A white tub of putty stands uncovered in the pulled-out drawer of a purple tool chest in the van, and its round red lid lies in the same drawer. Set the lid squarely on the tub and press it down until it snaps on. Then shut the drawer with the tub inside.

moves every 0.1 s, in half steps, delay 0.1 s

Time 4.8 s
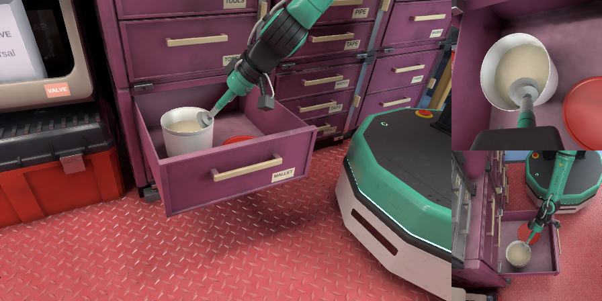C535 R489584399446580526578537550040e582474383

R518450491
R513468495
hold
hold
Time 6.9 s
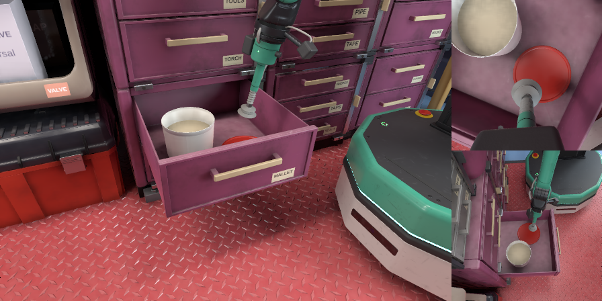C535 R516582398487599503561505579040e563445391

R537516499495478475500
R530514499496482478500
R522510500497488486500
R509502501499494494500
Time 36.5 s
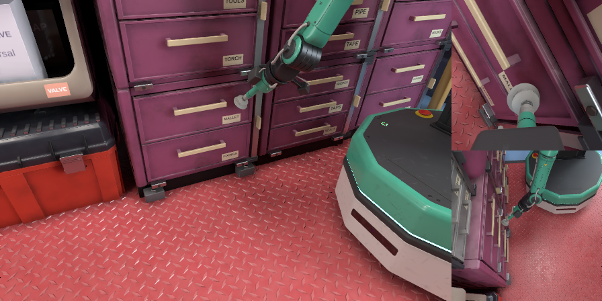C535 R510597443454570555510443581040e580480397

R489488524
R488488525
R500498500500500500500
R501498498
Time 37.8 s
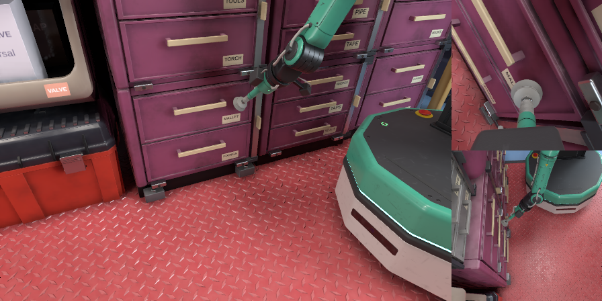C535 R513596436455570555510443581040e581478393

R540458423
R543448430
R535450444
R527464460
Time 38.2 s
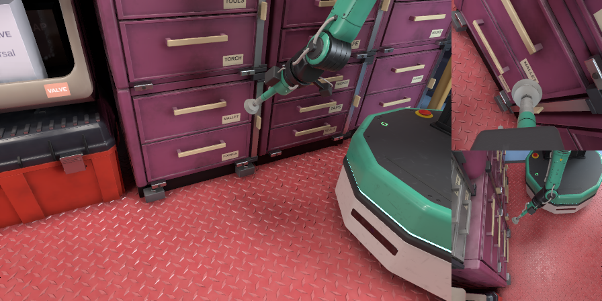C535 R520588423454570555510443582040e585467384

R515482478
R506492492
hold
hold
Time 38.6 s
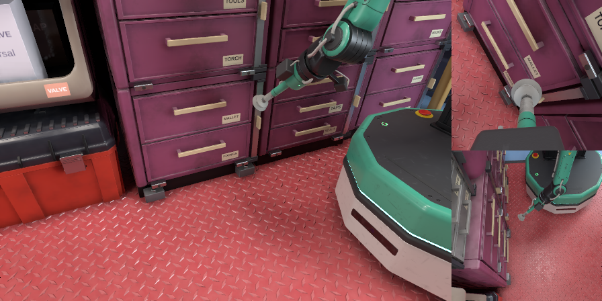C535 R523584419454570555510443581040e586464382

hold
hold
hold
hold
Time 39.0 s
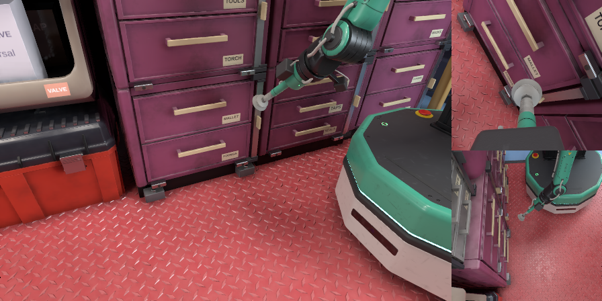C535 R523584419455570555510443582040e586464382

hold
hold
hold
hold
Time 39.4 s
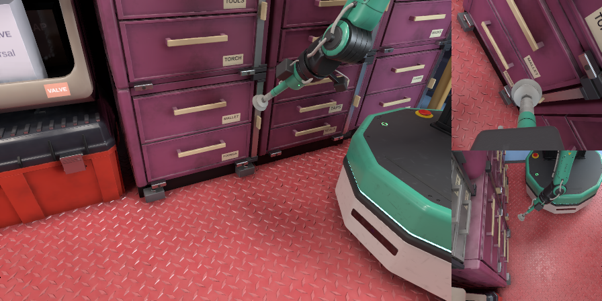C535 R523584419455570555510443582040e586464382

done
